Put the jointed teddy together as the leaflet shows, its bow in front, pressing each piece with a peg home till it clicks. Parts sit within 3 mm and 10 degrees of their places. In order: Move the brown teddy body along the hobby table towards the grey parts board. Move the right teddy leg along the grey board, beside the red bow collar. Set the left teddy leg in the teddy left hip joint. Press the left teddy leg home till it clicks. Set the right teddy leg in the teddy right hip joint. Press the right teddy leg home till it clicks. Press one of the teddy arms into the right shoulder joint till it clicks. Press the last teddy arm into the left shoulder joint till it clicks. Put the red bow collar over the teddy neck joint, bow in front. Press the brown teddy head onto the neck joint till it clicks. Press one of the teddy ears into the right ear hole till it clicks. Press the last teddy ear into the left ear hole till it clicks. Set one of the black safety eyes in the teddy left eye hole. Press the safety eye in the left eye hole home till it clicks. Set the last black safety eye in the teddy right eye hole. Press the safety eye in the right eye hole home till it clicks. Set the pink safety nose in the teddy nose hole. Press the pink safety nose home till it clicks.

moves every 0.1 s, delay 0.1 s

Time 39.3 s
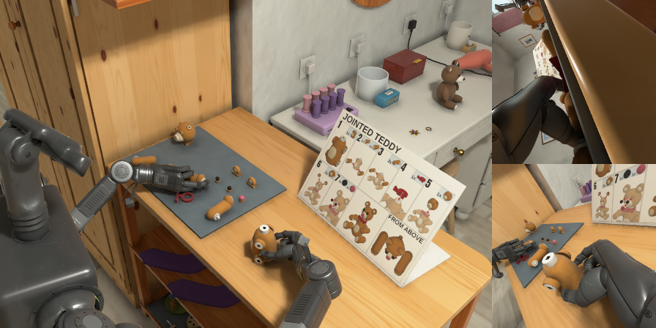C537 R513745484419542541545500589030t515515624i515575625m506545563r490543556l478542551e506724374 L456749561564531571425503566096t515512623i524395624m506394625r490458563l479460556e361759494

Lr500500502l500500502
hold
Lr500501501
Lr500501501l501500501
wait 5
L500497497
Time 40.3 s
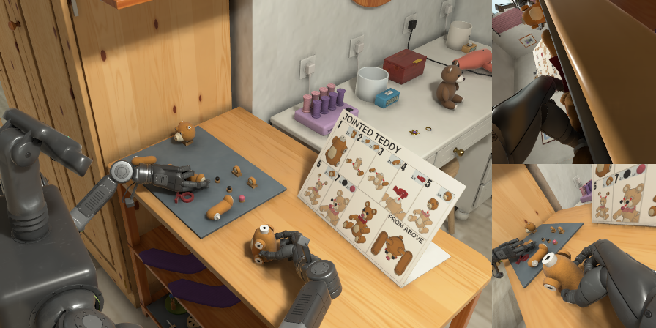C537 R513745484419542541545500589030t515515624i515575625m506545563r490543556l478542551e506724374 L456749561564531571425503566096t515512623i524396625m506394625r490460566l479460559e361759494

L497491494
L494483490e489499496
L491478487e488498496
L491474487
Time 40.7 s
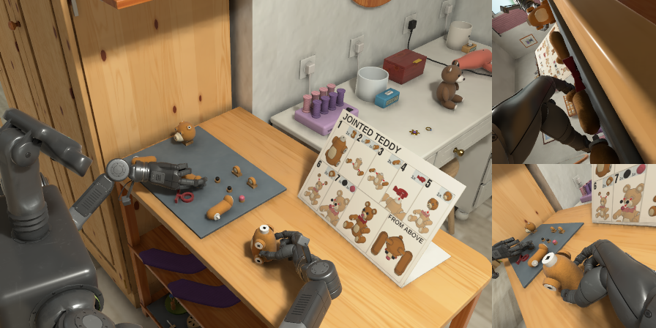C537 R513745484419542541545500589030t515515624i515575625m506545563r490543556l478542551e506724374 L453742558564531571425503566096t515512623i524396625m506394625r490460566l479460559e359759493

L493472489
L496477493
L500489496
L502498499
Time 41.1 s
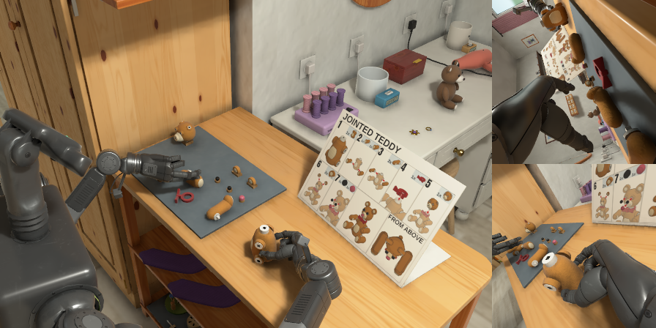C537 R513745484419542541545500589030t515515624i515575625m506545563r490543556l478542551e506724374 L450733555564531571425503566096t515512623i524396625m506394625r490460566l479460559e357757496

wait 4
L503501500
hold
hold
hold
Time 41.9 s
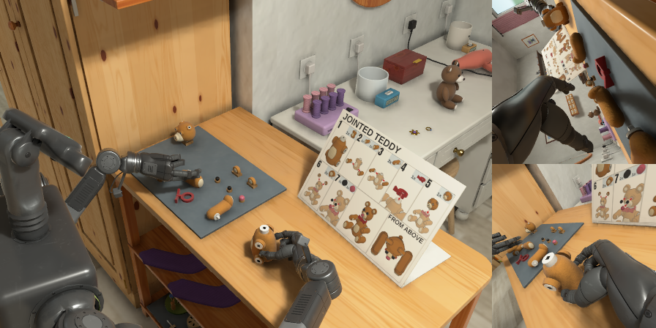C537 R513745484419542541545500589030t515515624i515575625m506545563r490543556l478542551e506724374 L450733555564531571425503566096t515512623i524396625m506394625r490460566l479460559e357757496

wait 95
Rt502521496
hold
hold
hold
hold
hold
hold
hold
hold
hold
hold
hold
hold
hold
hold
hold
hold
hold
hold
hold
hold
hold
hold
hold
hold
hold
hold
hold
hold
hold
hold
hold
hold
Rt501522496i503478495
hold
hold
hold
hold
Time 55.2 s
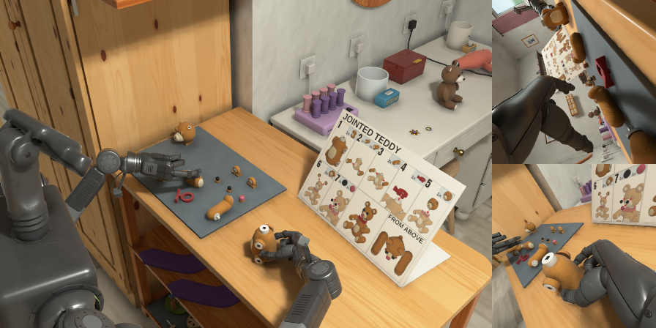C537 R513745484419542541545500589030t515515624i516575625m506545563r490543556l478542551e506724374 L450733555564531571425503566096t515512623i524396625m506394625r490460566l479460559e357757496

Rt501523495i502477494
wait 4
Rt501522496
hold
hold
Ri502478495
hold
hold
hold
Rt501521497i502479495
hold
hold
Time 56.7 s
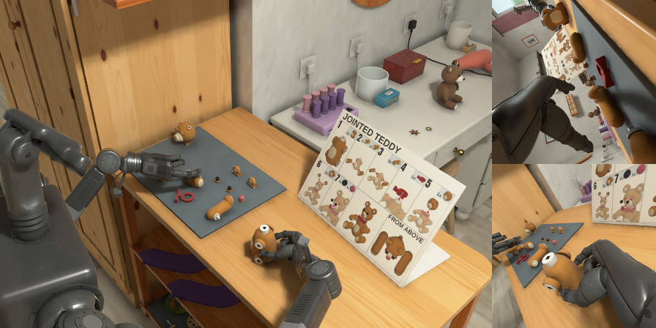C537 R513745484419542541545500589030t515515624i515575625m506545563r490543556l478542551e506724374 L450733555564531571425503566096t515512623i524396625m506394625r490460566l479460559e357757496

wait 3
Rt501520497i503480496
hold
hold
Rt501521496
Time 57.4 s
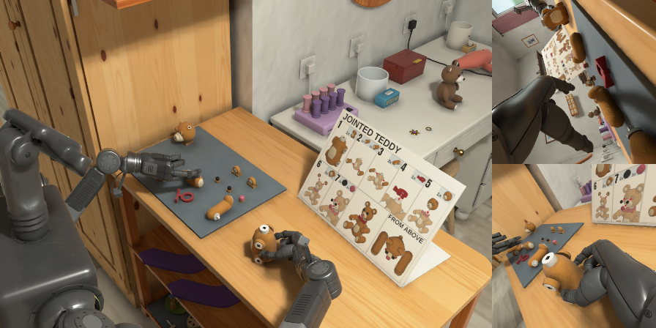C537 R513745484419542541545500589030t515515625i516575626m506545563r490543556l478542551e506724374 L450733555564531571425503566096t515512623i524396625m506394625r490460566l479460559e357757496

Ri502479495
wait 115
R503503500 L505494498496501503500t500491502i500505501m500504500
L507486497492501506500t500485502i500510501m500510500
L510479496489502509500t500485501i500511500m500512500
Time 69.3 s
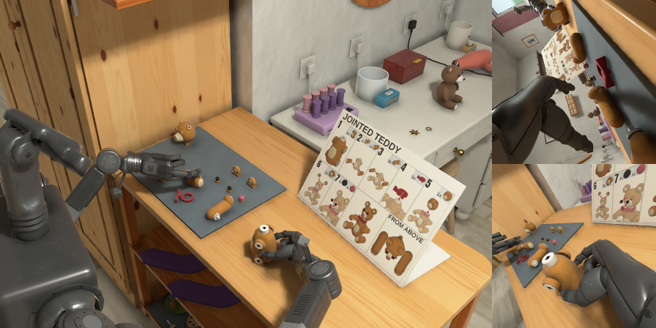C537 R513745484419542541545500589030t515515625i515575626m506545563r490543556l478542551e506724374 L451732555564534569426503567095t515508624i524400626m506396625r490460566l479460559e358756501

L511478496487503511500t500489500m500511500e508479539
L512478496485504512500t500491500i500507499m500512500e511475541
L513479496484503512500t500489500i500511500m500512500e513472540
L513480496484503512500t500490500i500512500m500512500e512471537
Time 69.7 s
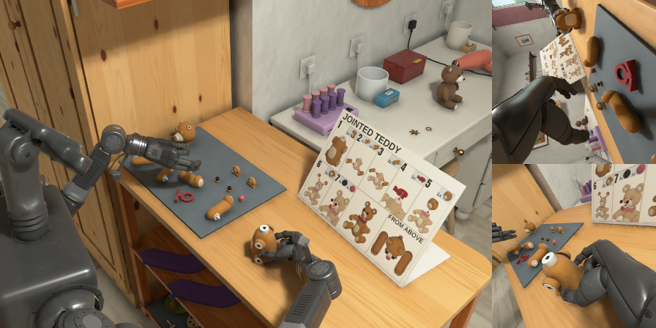C537 R513745484419542541545500589030t516515625i516575626m506545563r490543556l478542551e506724374 L454724553559555558428505569067t515492625i524411625m506411626r490460566l479460559e365745518

R502503500 L513481496484503512500t500497500i500510500m500506500e514470533
L513483496484504512500t500498500i500505500m500505500e516471528
L514484496484504512500t500501500i500501500m500501500
L514485496484503513500t500489498i500505499m500506498r500500499l500500499
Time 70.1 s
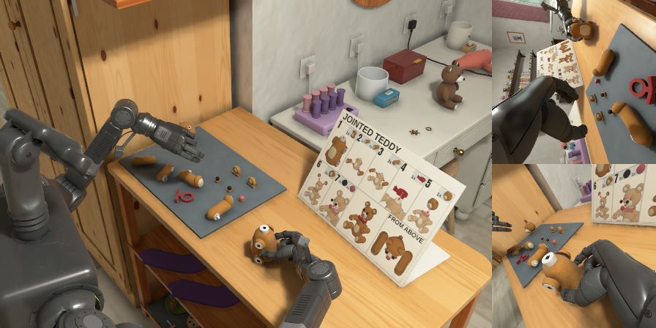C537 R513745484419542541545500589030t516515625i516575626m506545563r490543556l478542551e506724374 L458717551550576541430508570050t515486625i524422626m506420626r490460566l479460559e374733531

L515486496484503512500t500499500i500501500m500502500r500500501l500501500
Rt501522496i502478495 L516488496484503512500t500493499i500504499m500504499r501500500
L518491495484503512500t500503501i500498501m500499501r500500501l500500501
L519493494484503512500t500502500i500499500e517478509
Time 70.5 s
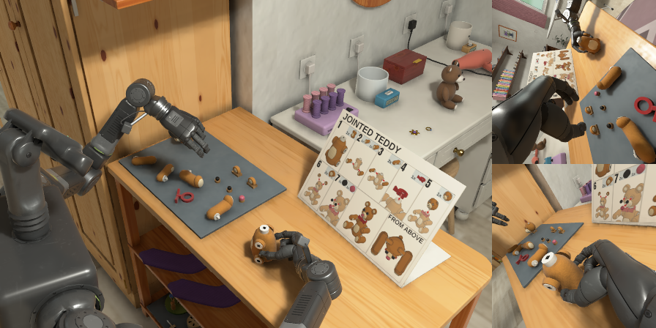C537 R513745484419542541545500589030t516515625i516575626m506545563r490543556l478542551e506724374 L463712549537590521431512571041t515480624i524425625m506424625r490460566l479461559e387723537

Rt501521496 L520496494484503512500e514478508
L519499495484503512500e510478508
L520503495484503512500e512481506
L519507496484503512500e510483504
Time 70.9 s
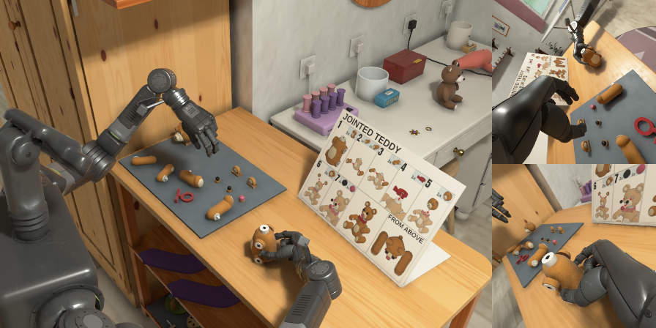C537 R513745484419542541545500589030t516515625i516575626m506545563r490543556l478542551e506724374 L469710545521598498432516571045t515483624i524424625m506423625r490460566l478461560e396713540

L519510495484503512500e512487501
L517513495484503512500e514489500
L517515495484503512500e514490499
L516518496485503512500e515492497
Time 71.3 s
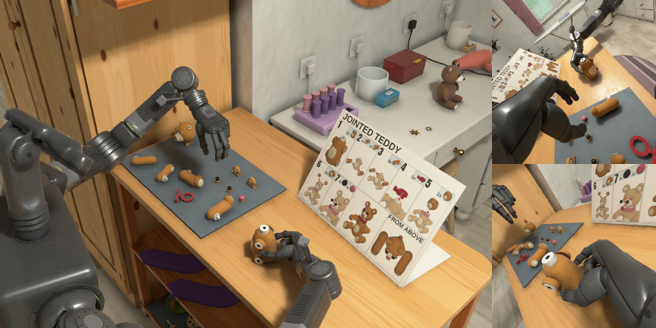C537 R513745484419542541545500589030t516515625i516575626m506545563r490543556l478542551e506724374 L475714542504597476432520570045t515483624i524424625m506423625r490460566l478461560e406707539

L516520496485503512500
L515524496484503512500
L515527495485503511500
L514537492489502508500
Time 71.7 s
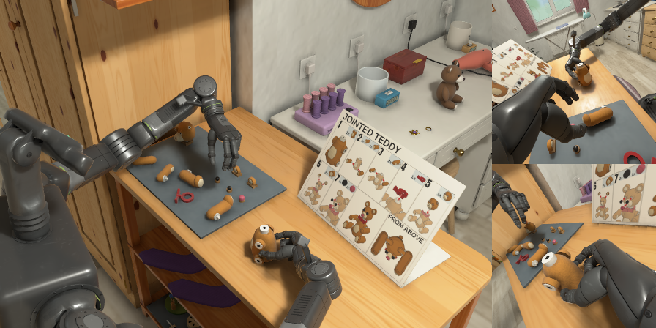C537 R513745484419542541545500589030t516515625i516575626m506545563r490543556l478542551e506724374 L480722540487588455431524568045t515483624i524424625m506423625r490460566l478461560e418704534

L513544488494501505500
L508543486
L503533487
L501519493
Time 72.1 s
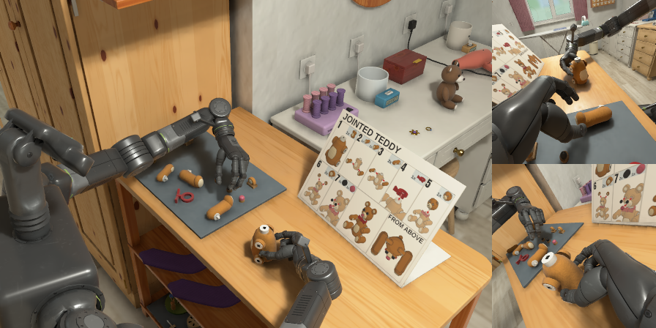C537 R513745484419542541545500589030t516515625i516575626m506545563r490543556l478542551e506724374 L483737534481583448431526567045t515483624i524424625m506423625r490460566l478461560e421710530

L501508498
hold
hold
L501507496
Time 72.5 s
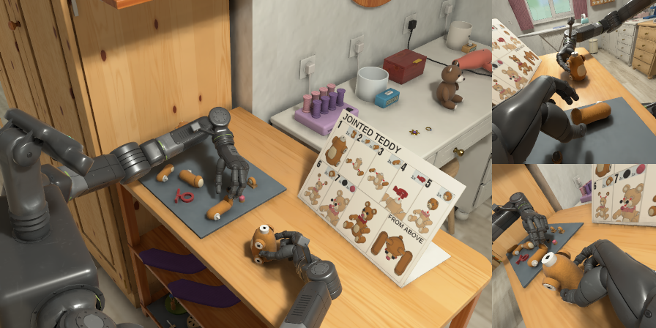C537 R513745484419542541545500589030t516515625i516575626m506545563r490543556l478542551e506724374 L483740533481584449430526567045t515483624i524424625m506423625r490460566l478461560e420712530

L499513492
Rt500521496i502479495 L497518490500501500500
L498518491
L499515493
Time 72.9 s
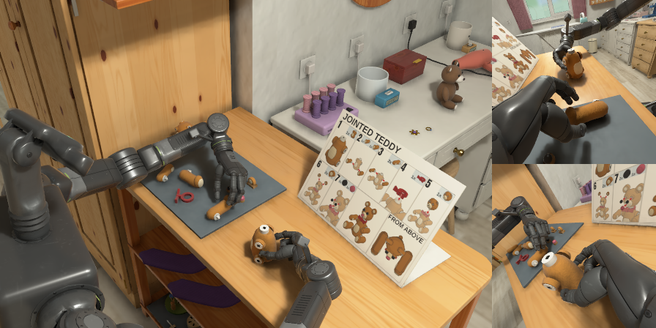C537 R513745484419542541545500589030t516515625i515575626m506545563r490543556l478542551e506724374 L481746529481584449431526568045t515483624i524424625m506423625r490460566l478461560e417718529

L500510495
L501506498
hold
L502502500
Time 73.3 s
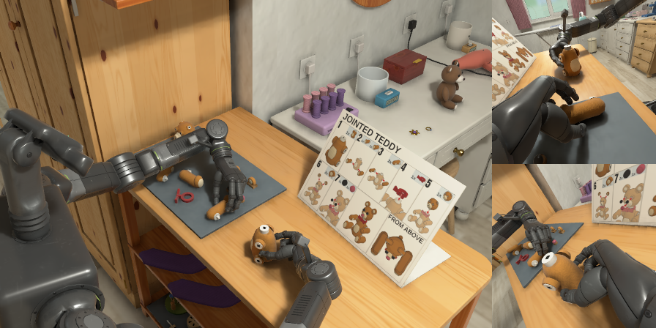C537 R513745484419542541545500589030t516515625i515575626m506545563r490543556l478542551e506724374 L481748528481584449431526568045t515483624i524424625m506423625r490460566l478461560e415720529

hold
hold
Lt500494500i500505500m500506500
Lt500489500i500510500m500511500
Lt501489499i500505500m500505499r500500499l500500499
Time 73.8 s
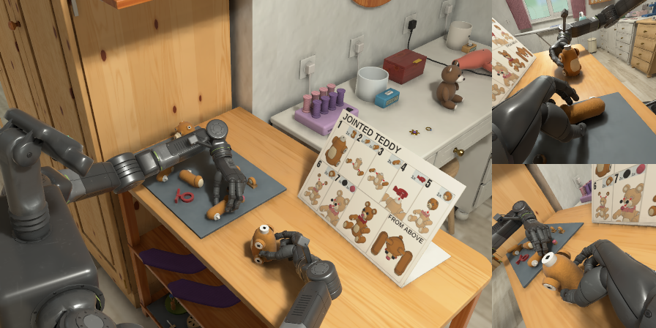C537 R513745484419542541545500589030t516515625i515575626m506545563r490543556l478542551e506724374 L481748528481584449431526568036t515479624i524428625m506428626r490460566l478461560e415720529

Lt500499500i500501500m500501500l501500500
Lt501491498i499505499m500506498l501500499
Lt502475492i498515496m500515495r500500497l500500498
Lt505459482i497522493m499522491l500500497
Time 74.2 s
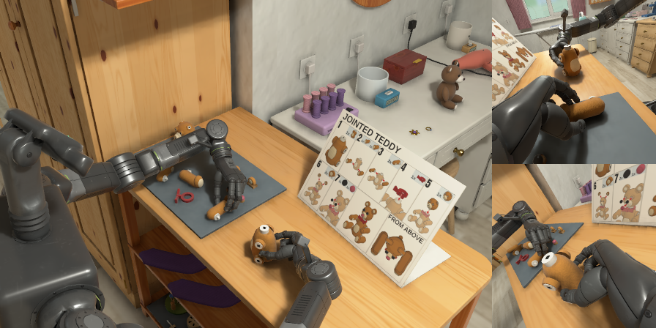C537 R513745484419542541545500589030t516515625i515575626m506545563r490543556l478542551e506724374 L481748528481584449431526568030t515475624i523431625m506431625r490460565l479461559e415720529

Lt505457480i498522492m499521491r500500497
L502496500500498500500i498522493m499521491r500500497l501499498
L502487500500496500500t504461482i498521493m500520491l501499498e481501509
Rt499521496i502478495 L502480498500492500500t503465485i497519494m499519492r500500497l501499498
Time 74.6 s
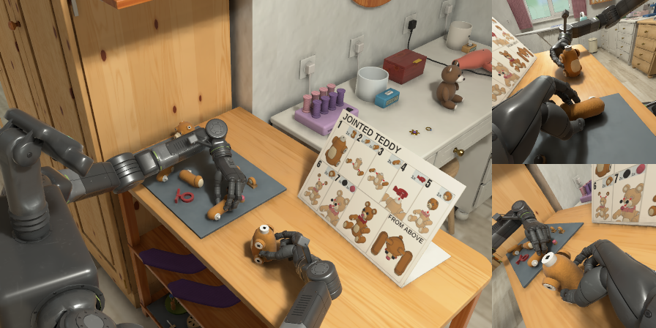C537 R513745484419542541545500589030t516515625i516575625m506545563r490543556l478542551e506724374 L481746528482584448429526566027t515474624i524432625m506431625r490460561l479460556e414720530

L502478495500487500500t502470489i497515496m499516494l500500498
L502481490500482500500t502476492i498512497m499513495r500499497l500500498
L502484484500480500500t501481495i499510498m500511497l500500498
L503489478499479500500t501484496i500509498m500509497r500499497l500499498
